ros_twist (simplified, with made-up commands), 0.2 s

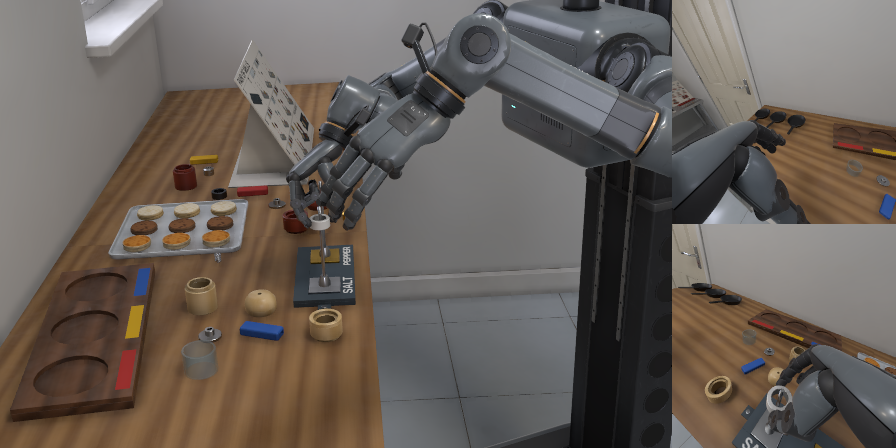R 536 -50 1000, 1 41 -91, 98 -17 -7, 17, tips 16 23 123, 25 68 125, 6 45 64, -14 43 57. L 599 338 1205, 14 -43 -89, -91 -41 5, 96, tips 17 13 122, 29 -106 123, 6 -107 125, -18 -107 121. Base. Camera 973 1288 1610, -30 -86 -41, -93 35 -6

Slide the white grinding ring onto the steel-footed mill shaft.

right_twist: {linear: {x: 0.000, y: -0.003, z: -0.225}, angular: {x: 0.00, y: 0.00, z: 0.00}}
right_gripper: {position: 0.002}
right_thumb: {thumb_x: 0.000, thumb_y: 0.000, thumb_z: 0.000}
right_index: {index_x: 0.000, index_y: 0.000, index_z: 0.000}
right_middle: {middle_x: 0.000, middle_y: 0.000, middle_z: 0.000}
right_ring: {ring_x: 0.000, ring_y: 0.000, ring_z: 0.000}
left_twist: {linear: {x: 0.000, y: 0.000, z: 0.000}, angular: {x: 0.00, y: 0.00, z: 0.00}}
left_gripper: {position: 0.096}
left_thumb: {thumb_x: 0.000, thumb_y: 0.000, thumb_z: 0.000}
left_index: {index_x: 0.000, index_y: 0.000, index_z: 0.000}
left_middle: {middle_x: 0.000, middle_y: 0.000, middle_z: 0.000}
left_ring: {ring_x: 0.000, ring_y: 0.000, ring_z: 0.000}
cmd_vel: {linear: {x: 0.000, y: 0.000}, angular: {z: 0.00}}
